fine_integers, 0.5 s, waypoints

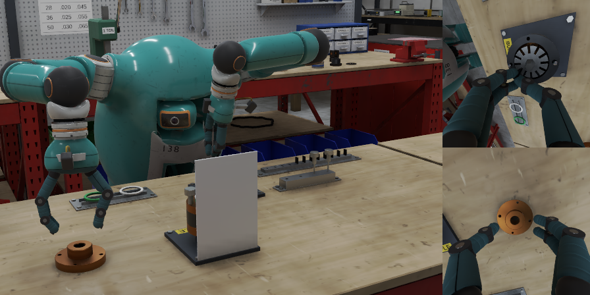R 650 -428 937, 14 -5 -99, -26 -96 1, 58, tips 0 -38 145, 12 37 146, -12 37 146. L 423 -46 960, -30 -3 -95, 93 -22 -29, 0, tips 0 5 144, 12 -5 146, -12 -2 145. Base. Camera 1627 -632 1320, -86 43 -26, 45 89 -2
65025,-42830,93667,30761,-4101,2232,5761,0,-3786,14546,1151,3666,14632,-1152,3704,14628,42289,-4634,96001,-22992,-18430,3873,0,0,483,14427,1151,-516,14613,-1152,-192,14515,0,0,0

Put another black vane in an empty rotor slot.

65014,-42834,93680,30762,-4102,2235,5780,0,-3814,14549,1151,3614,14660,-1152,3738,14631,42281,-4626,95342,-22996,-18433,3875,0,0,-503,13929,1152,437,14200,-1152,454,14229,1,-3,0
